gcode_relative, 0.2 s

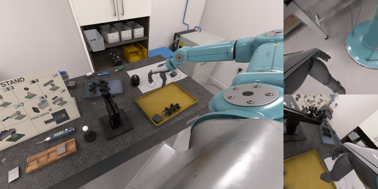R 396 -531 1013, 0 0 -100, 99 14 0, 59, tips 15 10 124, 21 84 126, 4 84 126. L 9 325 582, -47 0 -88, -88 0 47, 96, tips 15 12 123, 21 -106 124, 4 -106 125. Base. Head -48 45. Camera 89 -61 1477, 47 -53 -71, -74 -67 0

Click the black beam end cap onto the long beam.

T1 G91 G1 X-15.0 Y22.5 Z-17.6 A0.0 B0.0 C-0.7 S59.7
